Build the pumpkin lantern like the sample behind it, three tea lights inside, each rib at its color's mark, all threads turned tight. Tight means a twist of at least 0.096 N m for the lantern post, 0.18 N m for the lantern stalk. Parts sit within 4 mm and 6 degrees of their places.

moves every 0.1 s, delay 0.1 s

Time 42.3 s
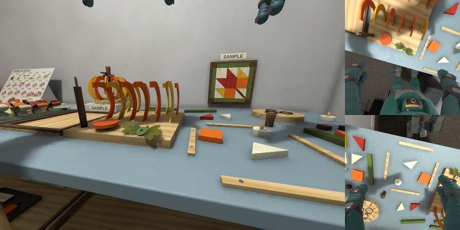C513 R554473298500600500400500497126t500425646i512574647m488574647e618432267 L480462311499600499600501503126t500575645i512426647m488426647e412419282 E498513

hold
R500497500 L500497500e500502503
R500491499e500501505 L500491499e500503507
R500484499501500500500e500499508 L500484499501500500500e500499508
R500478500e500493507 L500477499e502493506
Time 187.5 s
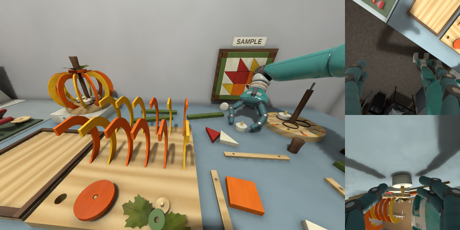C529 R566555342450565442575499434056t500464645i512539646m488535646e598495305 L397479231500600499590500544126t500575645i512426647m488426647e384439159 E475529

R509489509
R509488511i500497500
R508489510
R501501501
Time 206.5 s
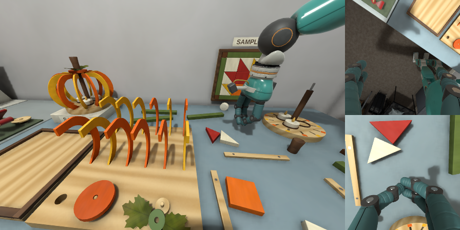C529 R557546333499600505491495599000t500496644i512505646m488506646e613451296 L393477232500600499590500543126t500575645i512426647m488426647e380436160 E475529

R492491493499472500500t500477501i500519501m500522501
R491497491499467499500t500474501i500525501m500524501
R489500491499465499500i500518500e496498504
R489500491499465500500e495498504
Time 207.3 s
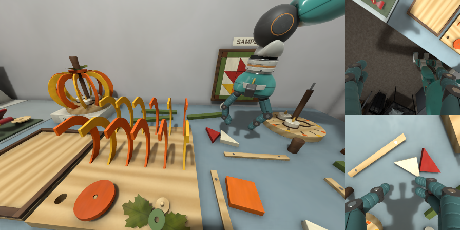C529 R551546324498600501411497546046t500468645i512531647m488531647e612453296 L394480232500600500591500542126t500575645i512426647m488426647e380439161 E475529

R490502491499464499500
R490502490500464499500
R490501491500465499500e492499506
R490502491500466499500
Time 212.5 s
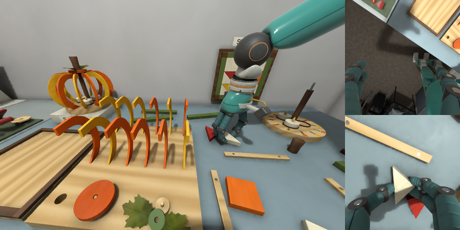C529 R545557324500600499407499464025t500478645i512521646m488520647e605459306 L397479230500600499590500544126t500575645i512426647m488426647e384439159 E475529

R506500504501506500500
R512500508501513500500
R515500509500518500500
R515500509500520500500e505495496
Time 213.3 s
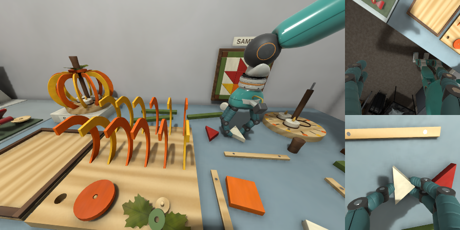C529 R555557331500600500401500513025t500478645i512521646m488520647e610457302 L397479230500600499590500544126t500575645i512426647m488426647e384439159 E475529

R514500509500518500500
R513500509500514500500
R508501505500507500500
R503502502
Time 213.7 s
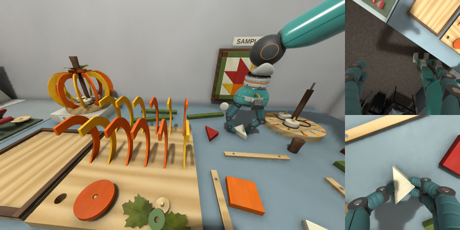C529 R560557334499600500406499533025t500478645i512521646m488520647e612457300 L397479231500600499590500544126t500575645i512426647m488426647e384439159 E475529

R501502500
hold
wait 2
Rt500504499i500496499m500496499
R499500500500501500500t500501500i500499500m500499500
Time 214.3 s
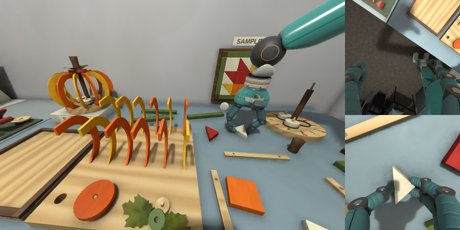C529 R561558334500600500406500533025t500478645i512521646m488520647e612457301 L397479231500600499590500544126t500575645i512426647m488426647e384439159 E475529

Rt500498500i500502500m500502500
R500500500t500497500i500503500m500503500
Rt500496500i500504500m500504500
Rt500493500i500508500m500510500
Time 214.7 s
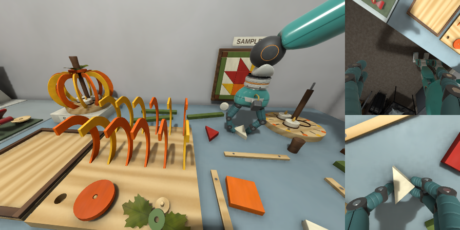C529 R561558334500600500406500534031t500474646i512524647m488522647e612458301 L397479231500600499590500544126t500575645i512426647m488426647e384439159 E475529

Rt500493500
hold
Ri500503500
hold
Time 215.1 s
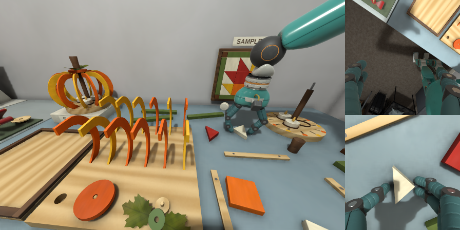C529 R561558334500600500406500534047t500468646i512531647m488531647e612458301 L397479231500600499590500544126t500575645i512426647m488426647e384439159 E475529

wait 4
R500498500
R500496500
R500492500
R500487500
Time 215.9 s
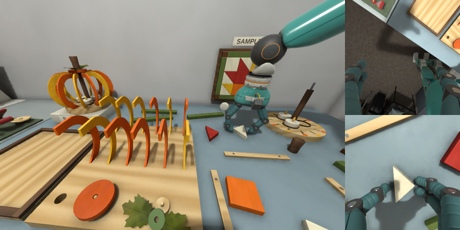C529 R561556334500600500406500534047t500468646i512531647m488531647e613457300 L397479231500600499590500544126t500575645i512426647m488426647e384439159 E475529

R499485500
R500485500
R500489500
hold
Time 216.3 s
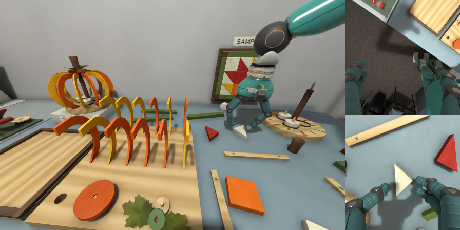C529 R561550334499600500406499534047t500468646i512531647m488531647e614454298 L397479231500600499590500544126t500575645i512426647m488426647e384439159 E475529

hold
hold
R492492499500497500500t500496500i500504500m500504500
R481484498500494500500
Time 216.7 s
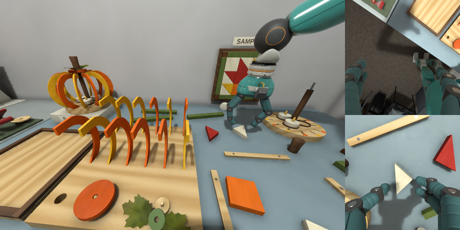C529 R559548334499600500405499532048t500467646i512532647m488532647e614454298 L397479231500600499590500544126t500575645i512426647m488426647e384439159 E475529

R469484496500491500500t500497500i500503500
R459490495500488500500e477499517
R456501494500486500500e470503521
R458510495500486500500
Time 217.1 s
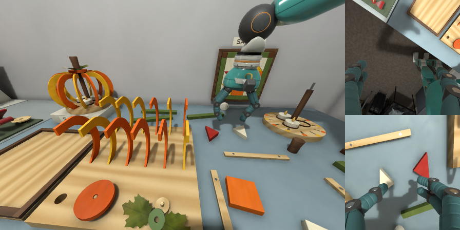C529 R543544331499600500402499518053t500464646i512535647m488535647e604454303 L394479232500600500591500542126t500575645i512426647m488426647e380439161 E475529

R471518496499491500500
R486519498500496500500
R496513499
hold
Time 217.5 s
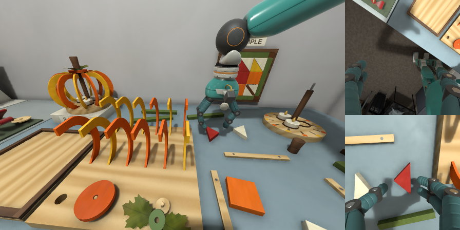C529 R533549330500600500400500508053t500464646i512535647m488535647e595456309 L393477232500600499590500543126t500575645i512426647m488426647e380436160 E475529

hold
hold
R501507500
R501514501499500501500
R501515500
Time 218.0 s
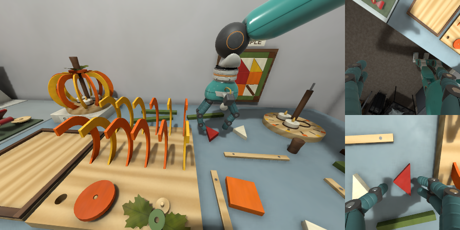C529 R533551330500600500400500508053t500464646i512535647m488535647e595458309 L393477232500600500590500543126t500575645i512426647m488426647e380436160 E475529

R500511500500500500500
R500507500
hold
hold
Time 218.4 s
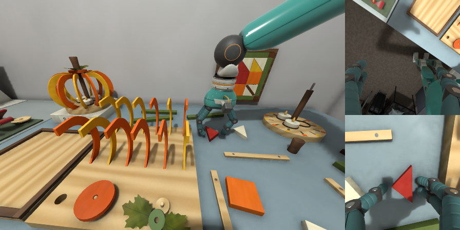C529 R533555331499600499400499508053t500464646i512535647m488535647e594460310 L393477232500600499590500543126t500575645i512426647m488426647e380436160 E475529

hold
Rt500505500i500495500m500495500
hold
Rt500505500i500495500m500494500
Rt500505500i500495500m500494500
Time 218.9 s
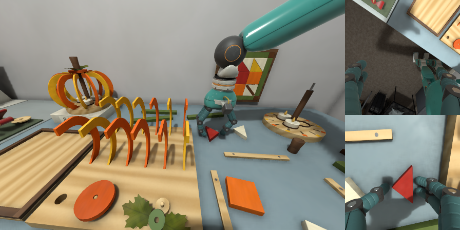C529 R533555331499600499400499508045t500469646i512531647m488531647e594460310 L393477232500600499590500543126t500575645i512426647m488426647e380436160 E475529

Rt500505500i500495500m500494500
Rt500505500i500495500m500494500
Rt500505500i500495500m500494500
Rt500501500i500495500m500499500
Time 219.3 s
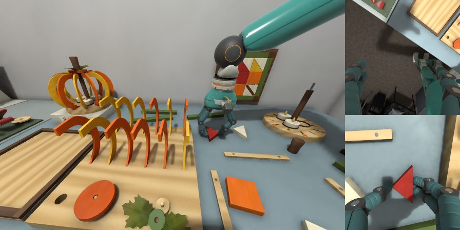C529 R533555331499600499400499508036t500473646i512526647m488525648e594460310 L393477232500600499590500543126t500575645i512426647m488426647e380436160 E475529

Rt500504499i500498499m500497499
Rt500507498i500496499m500494498
Rt500511497i500494498m500492498
hold
Ri500493498m500492498
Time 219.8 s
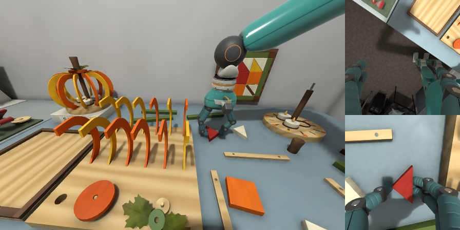C529 R533555331499600499400499508034t500474646i512525647m488525647e594460310 L393477232500600499590500543126t500575645i512426647m488426647e380436160 E475529

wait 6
R500498500
R500497500
hold
hold
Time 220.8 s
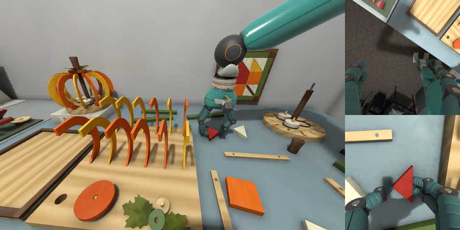C529 R533554331499600499400499508034t500474646i512525647m488525647e594459310 L393477232500600499590500543126t500575645i512426647m488426647e380436160 E475529

hold
R504500499500508500500
R508500498500517500500
R509500498500521500500
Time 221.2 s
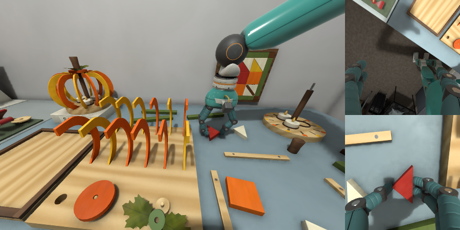C529 R535554330499600499402499520034t500474646i512525647m488525647e596459309 L393477232500600499590500543126t500575645i512426647m488426647e380436160 E475529

R507500498500522500500
R507500498500522500500e505496497
R507500498500522500500e505496497
R508500498500521500500e506497497
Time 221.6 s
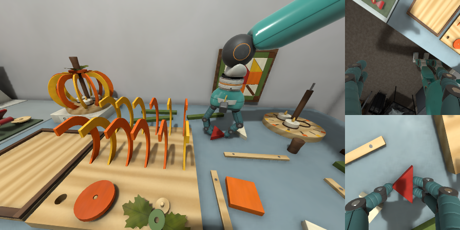C529 R538554329499600500414499551034t500474646i512525647m488525647e598458307 L393477232500600500590500543126t500575645i512426647m488426647e380436160 E475529

R508501498500518500500
R505501499500511500500
R502501500
R500502500
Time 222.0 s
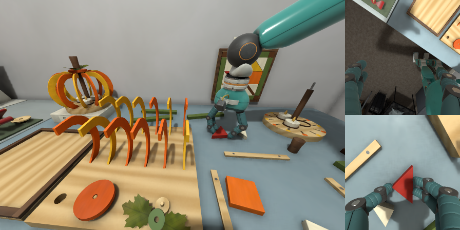C529 R543557329499600500424500565034t500474646i512525647m488525647e603460307 L397479230500600500590500544126t500575645i512426647m488426647e384439159 E475529

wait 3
Rt500505499i500496499m500496499
Rt500501500i500499500m500499500
Rt500498500i500502500m500502500
Rt500497500i500503500m500503500
Rt500496500i500504500m500504500
Rt500493500i500508500m500508500
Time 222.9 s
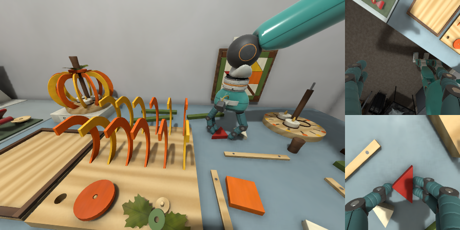C529 R543557329499600500424500565039t500471646i512527647m488527647e602460307 L397479231500600499590500544126t500575645i512426647m488426647e384439159 E475529

Rt500493500m500508500
Ri500506500
hold
hold
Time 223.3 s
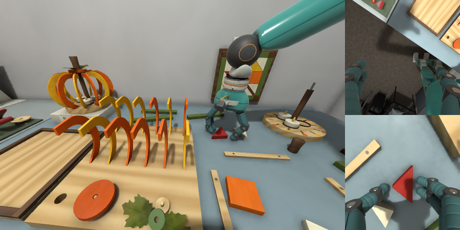C529 R543557329499600500424500565054t500464646i512535647m488535647e602460307 L397479231500600499590500544126t500575645i512426647m488426647e384439159 E475529

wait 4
R500498500
R500496500
R500492500
R500487500
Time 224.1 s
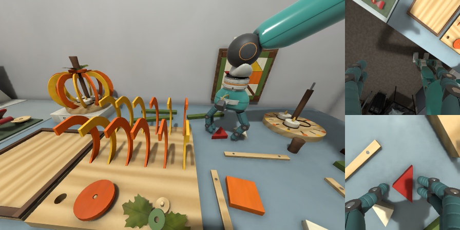C529 R543556329499600500424500564054t500464646i512535647m488535647e603459307 L397479231500600499590500544126t500575645i512426647m488426647e384439159 E475529

R500485500
R500485500
R501489500
hold
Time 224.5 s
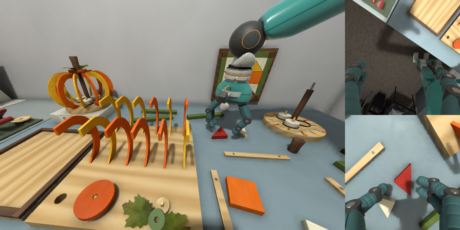C529 R543550329499600500424499564054t500464646i512535647m488535647e605457306 L397479231500600499590500544126t500575645i512426647m488426647e384439159 E475529

hold
hold
R502490508502500499500t500503499i500498499m500498499
R506480517505499497500t500510498i500493499m500492499
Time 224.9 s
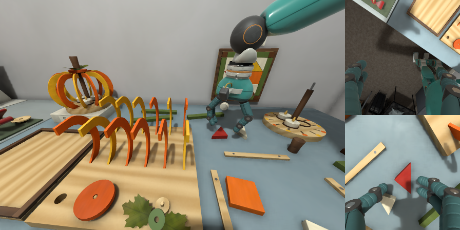C529 R543549329499600500423500564054t500464646i512535647m488535647e605456305 L397479231500600499590500544126t500575645i512426647m488426647e384439159 E475529

R512480528509497495500t500503500i500498500m500498500
R516486537511496494500t500510498i500492499m500492499
R518491544512495493500t500498501i500500501m500501500
R519495544513495493500m500501500e496498502
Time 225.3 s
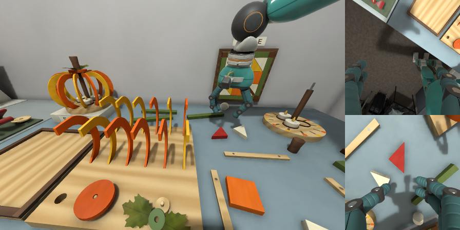C529 R548542342506599514422496562040t500472644i512530646m488529646e604454302 L394480232500600500591500542126t500575645i512426647m488426647e380439161 E475529

R519500544514495493500m500502500e495500503
R519502544514496493500i500501500
R519505543514496494500
R518507541513496494500
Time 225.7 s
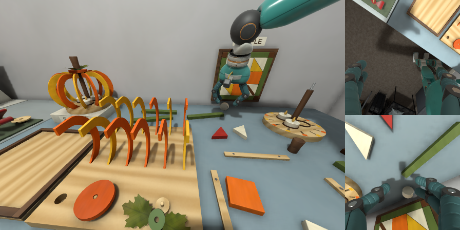C529 R557542362515593533417493556045t500468646i512531647m488531646e602455304 L394480232500600500591500542126t500575645i512426647m488426647e380439161 E475529

R514513532509497496500
R508517521505498498500
R504512510
hold
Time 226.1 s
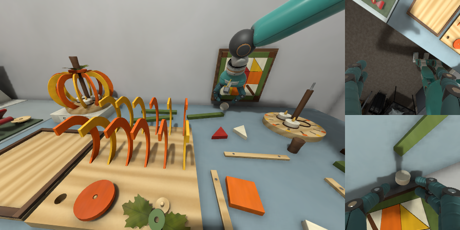C529 R562547376518588544414492550046t500468646i512531647m488531646e601459308 L397479231500600499590500544126t500575645i512426647m488426647e384439159 E475529

R500500500
hold
R501501500501500500500
R501508501505502498500
